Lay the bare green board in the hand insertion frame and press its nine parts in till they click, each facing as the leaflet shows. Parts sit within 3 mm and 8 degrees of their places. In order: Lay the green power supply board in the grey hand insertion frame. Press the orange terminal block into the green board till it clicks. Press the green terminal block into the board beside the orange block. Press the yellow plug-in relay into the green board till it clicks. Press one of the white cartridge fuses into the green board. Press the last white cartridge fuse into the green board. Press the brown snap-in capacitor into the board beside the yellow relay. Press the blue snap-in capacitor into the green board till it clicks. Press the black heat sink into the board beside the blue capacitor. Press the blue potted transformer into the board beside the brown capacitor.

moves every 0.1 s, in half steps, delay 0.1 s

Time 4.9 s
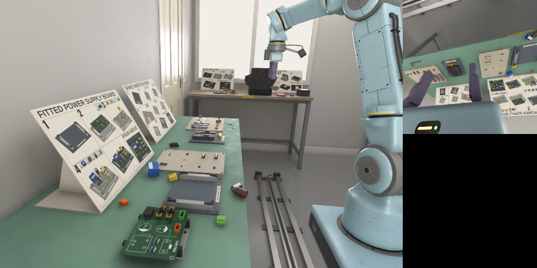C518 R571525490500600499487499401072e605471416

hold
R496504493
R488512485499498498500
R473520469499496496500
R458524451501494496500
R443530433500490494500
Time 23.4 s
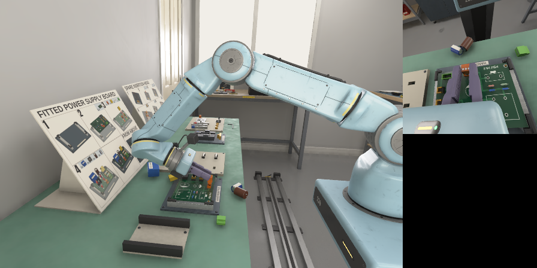C518 R509589410589544488487499401015e523509412

R500510500
R500512500500498500500
R500516500
R500520500
R500526500
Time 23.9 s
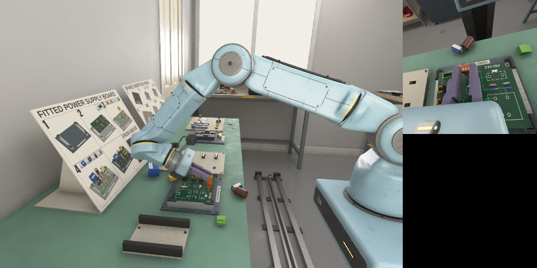C518 R509589410590542489487500401015e522511411

R502528499
R504528501
hold
R509524501
hold
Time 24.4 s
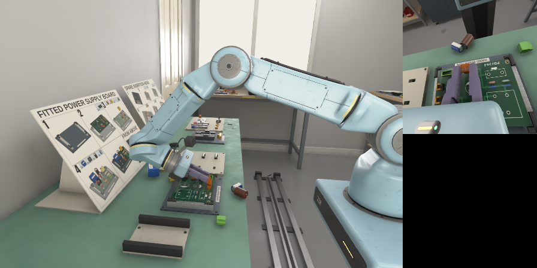C518 R508590410590542489488501401015e521513411

hold
R506514500496502501500
R502500499498500501500
R501492497500500500500
R501488497
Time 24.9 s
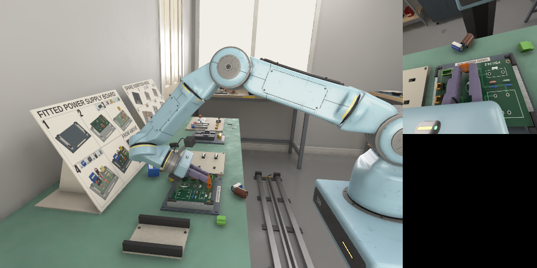C518 R508590410590542490488501401015e521513411

R500490500
hold
hold
R500500500501500502500
R504504501498500507500
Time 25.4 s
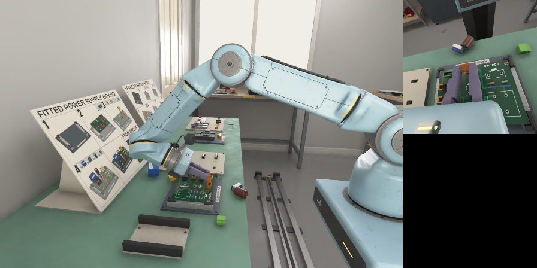C518 R508589410590542490488501401015e521511410

R509506501497502510500
R508508499496502508500
R502510499499500504500
R500512500
R500510500
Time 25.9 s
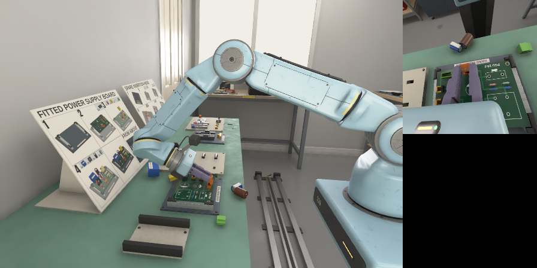C518 R509591410587547488487499401015e523509412

R500514500
R500518500
R500522500
R499526498
hold
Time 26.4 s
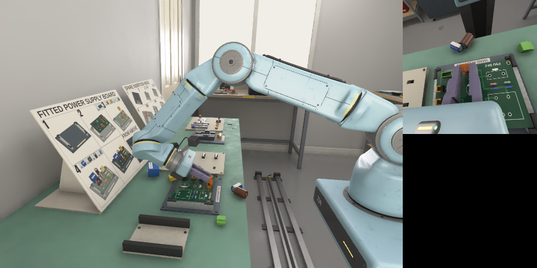C518 R509591411588546488487500401015e522510412

hold
hold
R504512499
R504504499
hold
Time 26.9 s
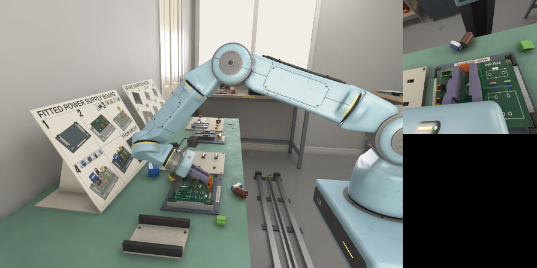C518 R509591411588546489487500401015e522511412

R501504497
R499504498
hold
R499504496
hold
R501502496
R503502497
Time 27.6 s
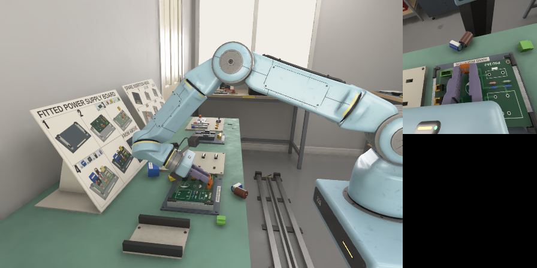C518 R509591410588547489487499401015e522510412

R506502498
R504504501e504502511
R503504503e502504512
R504504505e500504506
R502504506
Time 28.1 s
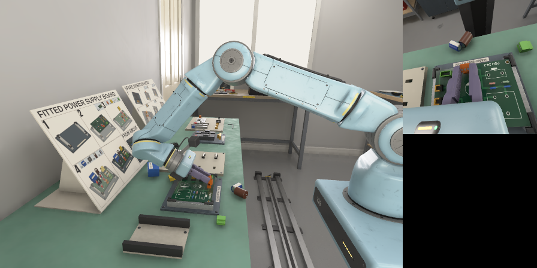C518 R509591410587547488487499401015e523510413

R499504503
hold
R497504499
R499504498
R502504499
R502506499
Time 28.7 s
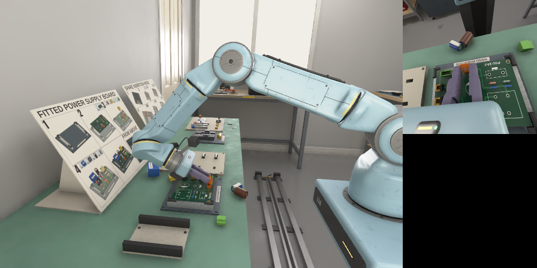C518 R509591410587547489487499401015e523510413

R502510499
R502514499
R502518499
R502522499
R502526499
hold
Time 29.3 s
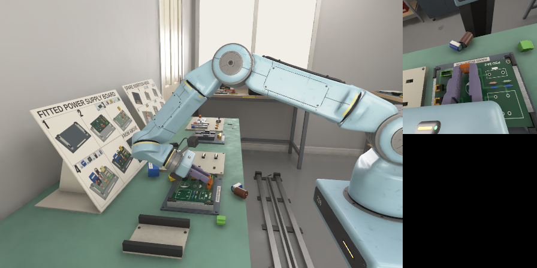C518 R509591410588546488487500401015e522511413

hold
hold
hold
R504508499499500503500
R500498500500500500500
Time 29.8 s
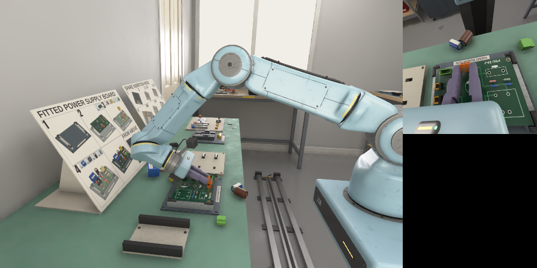C518 R508592410588546489487500401015e522512412

R500490500
R500486500
R500490500
hold
hold
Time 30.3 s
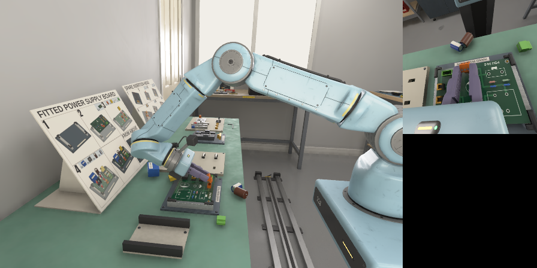C518 R508590410588546489487500401015e522510412

hold
R500500500501500504500
R500500500501500510500
R502500499503500520500
R503500501503500528500
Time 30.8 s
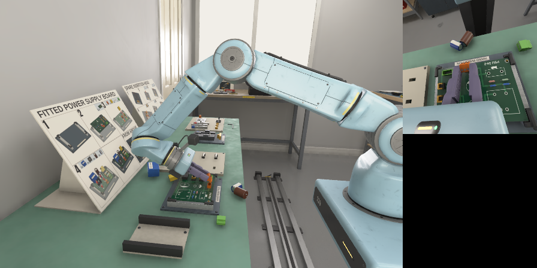C518 R508590410586551489487500401015e523508412

R503500501503500533500
R502500499503500535500
R501500497504500537500
R502498499504500537500
R500498500503500535500
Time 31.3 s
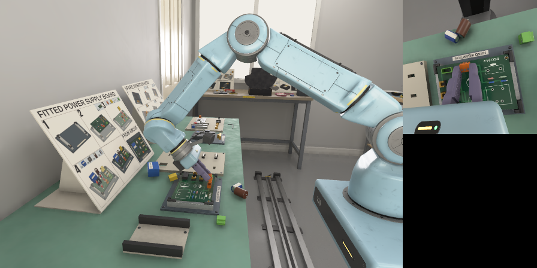C518 R509590410566575491487500401015e531494415

R500498500502500531500
R500498500501500523500
R500498500501500516500
hold
hold
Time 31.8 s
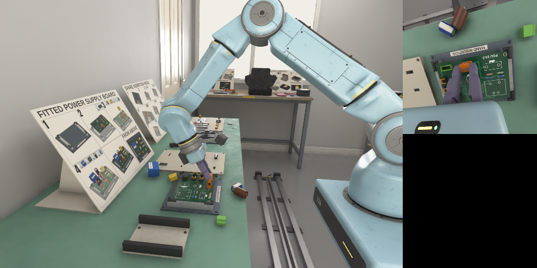C518 R509589410547588493487499401015e539484416

hold
R499506503
R498510501
R498512501
R500510500
R500510500
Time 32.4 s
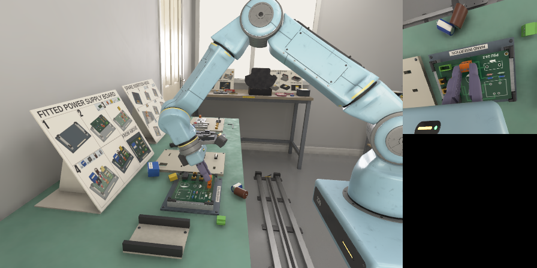C518 R509591410547588493487499401015e539485416

R500510500
R500512500e498508507
R500510500e498508507
R500512500501500502500e498506505
R500516500
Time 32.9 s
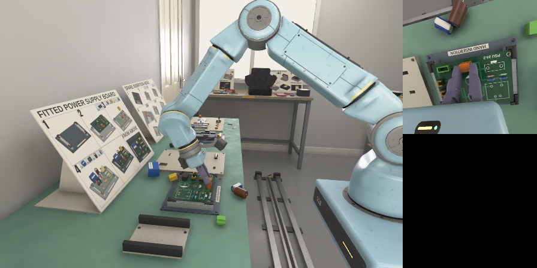C518 R509593410547588493487499401015e538486417

R500520500
R500524500
hold
hold
R500510500500500500500
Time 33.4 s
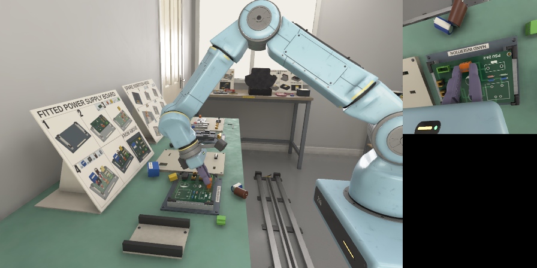C518 R509593410547588494487500401015e537487417

R500500500500500500510
R500498500501500502505
hold
hold
hold
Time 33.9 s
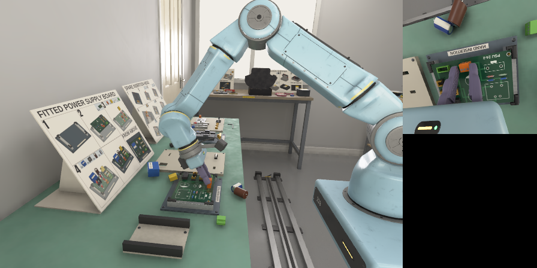C518 R509593410547588494487500401020e538486417

hold
R498496501
R500482500
R500470500
R502470495501494502500
R502476489501486508500
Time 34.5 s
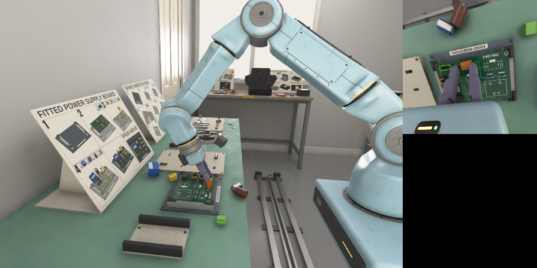C518 R509590410547588494487500401020e539484416

R506484481500474517500
R508490474500464523509
R512496466498452530500
R514500459493444536500
R515504459488440538500
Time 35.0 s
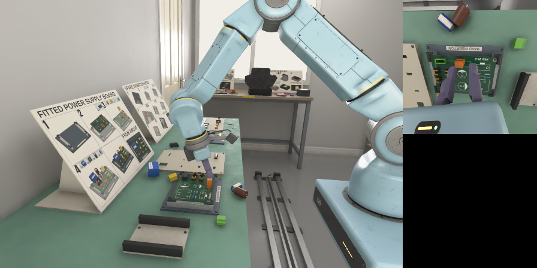C518 R510586404531595504515500401029e546474411

R515506457485440537500
R515510457480440534500e531480517
R515514457477440531500e524494532
R514516459474440528500e519508549
R513518458471440527500
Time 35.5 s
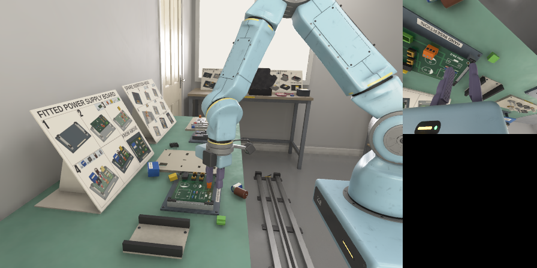C518 R515588393497600496566499425029e555467413

R514518459467440522500
R514518461464440519500
R512516468467450514500
R509516471473458507500
R505516479480470505500
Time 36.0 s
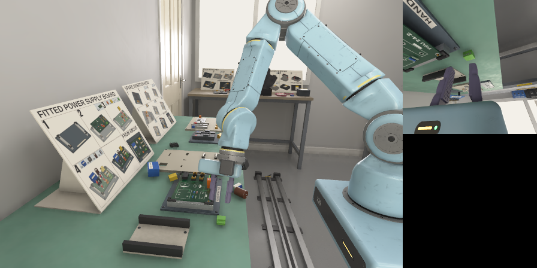C518 R519592382489592463595500470029e559480438

R502512489486482503500
R502506493492492501500
hold
R500502500500500500500
hold
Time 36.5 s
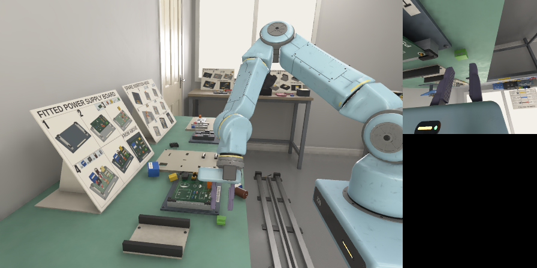C518 R519594379493587451599500486029e559493450

R500502500
R498512501
R498526501500498500500
R498530501
R500526500
